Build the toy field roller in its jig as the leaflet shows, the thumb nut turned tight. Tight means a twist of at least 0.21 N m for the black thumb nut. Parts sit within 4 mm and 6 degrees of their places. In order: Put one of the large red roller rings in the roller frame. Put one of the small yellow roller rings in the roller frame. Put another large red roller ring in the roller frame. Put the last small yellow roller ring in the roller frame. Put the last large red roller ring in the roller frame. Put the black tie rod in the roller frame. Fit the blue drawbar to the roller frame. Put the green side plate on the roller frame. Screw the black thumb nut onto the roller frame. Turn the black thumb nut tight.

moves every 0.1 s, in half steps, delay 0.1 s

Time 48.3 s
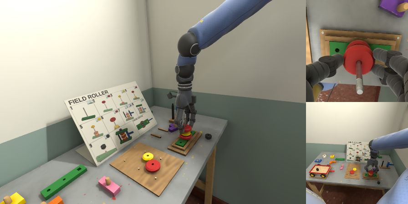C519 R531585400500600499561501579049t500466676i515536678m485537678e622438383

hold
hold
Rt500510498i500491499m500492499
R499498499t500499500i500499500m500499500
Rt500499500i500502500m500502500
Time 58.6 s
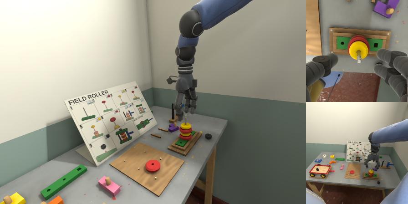C519 R530565399499600500562500579067t500455677i515544678m485543678e626427376

R450478451499526499500e462494495
R438500438500530500500
R439516436500530500500
R443524440500530500500
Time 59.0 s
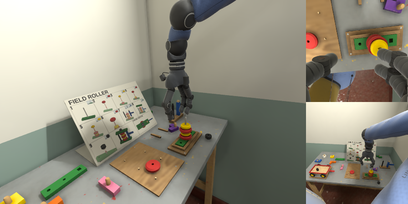C519 R519562388500600500576500565067t500454677i515544678m485543678e619425374

R445536442500530500500
R442546439500532500500
R438552438500532500500e429544519
R436556436500532500500e426546516
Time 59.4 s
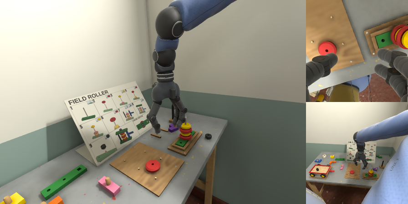C519 R507571376500600500589500545067t500454677i515544678m485543678e606432378

R439554436499532501500e430548515
R445550442499530501500
R457538452500522500500
R469528466501516501500
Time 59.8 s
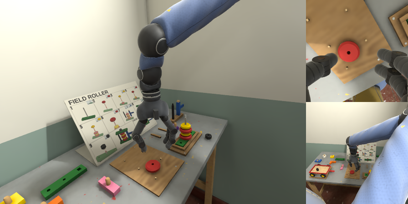C519 R494583363501600499597500523067t500454677i515544678m485543678e590441380

R482512481
hold
R500498497500500500500
hold
R499500499500504500500
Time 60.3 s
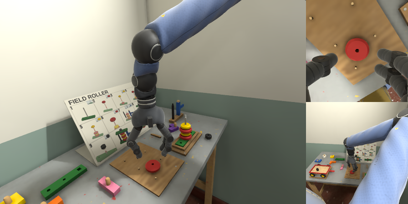C519 R491585360500600500598500518067t500454677i515544678m485543678e584445381

R499508499500528500500
R499518499500556500500
R499526499500568500500
R499528499500566500500e497544521
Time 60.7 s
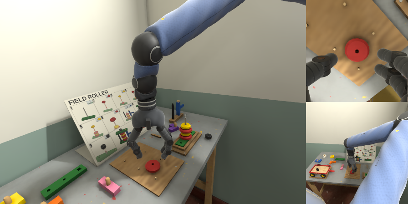C519 R491588360500600499600500497067t500454677i515544678m485543678e585449383

R499534499500540500500e492536515
R497542497
R499540499
R500534497501500499500
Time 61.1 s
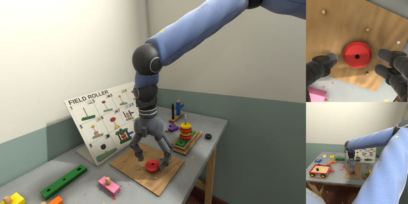C519 R491596360500600499594500466067t500454677i515544678m485543678e583457387

R500518497
R500504497501500501500
hold
hold
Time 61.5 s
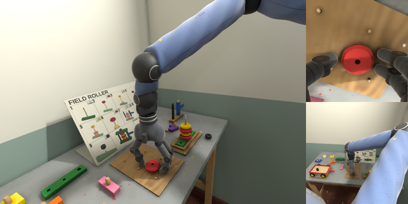C519 R491600360500600500594500466067t500454677i515544678m485543678e582460387

Rt500504500i500496501m500496501
Rt500505500i500495501
Rm500495500
Rt500505500i500495500m500495500
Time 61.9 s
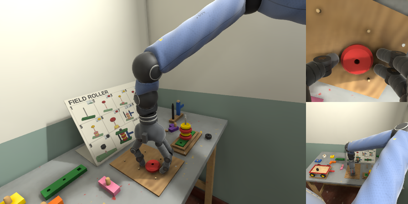C519 R491600360500600499594499466063t500458677i515543678m485542678e582460387

Rt500505500i500495500m500495500
Rt500505500m500495500
Rt500505500i500495500m500495500
Rt500505500i500495500m500495500
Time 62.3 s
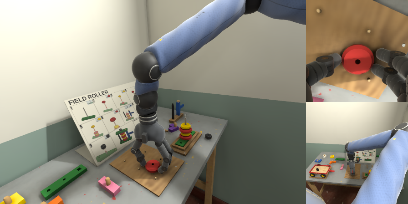C519 R491600360500600500594500466056t500461677i515542678m485537678e582460387

Rt500500499i500495500m500500499
Ri500495500m500500499
Ri500495500
hold
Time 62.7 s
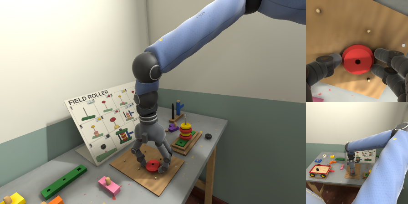C519 R491600360500600500594500466055t500461676i515539678m485537678e582460387

Rt500499500i500495500m500501500
Rt500499501
hold
hold
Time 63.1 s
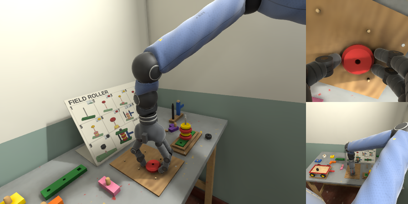C519 R491600360501600500594499466055t500461676i515538678m485538677e582460387

Rt500504499m500497500
Rt500512497i500491498m500491499
Rt500520495i500485497m500485497
Rt500519495i500483497m500484497
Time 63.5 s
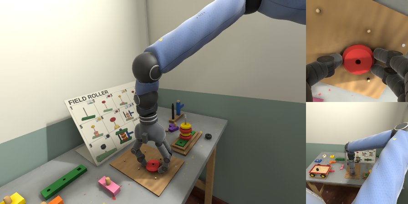C519 R491600360500600500594500466051t500464676i515537677m485536678e582460387

R499498499t500519495i500483497m500483497
R500474500t500519495
R506448505500498500500m500483496
R518430516500484500500
R530426527500470500500e553442489
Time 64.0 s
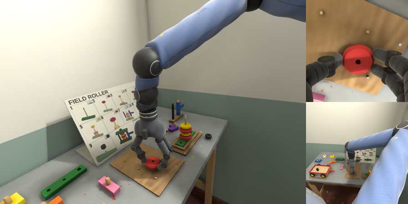C519 R492595361500600500594500466049t500464676i515536678m485535678e584456387

R543428542500458500500e564438486
R553430551500450500500e573440485
R558430555500444500500e577442484
R558430558499442499500e573444480
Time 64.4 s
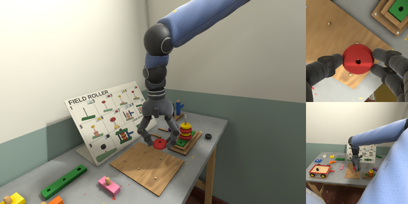C519 R501579370499600500600501495049t500464676i515536678m485535678e598443383

R558434558499446499500e568448478
R555436558500450500500
R561450561501446499500
R562468562501444499500
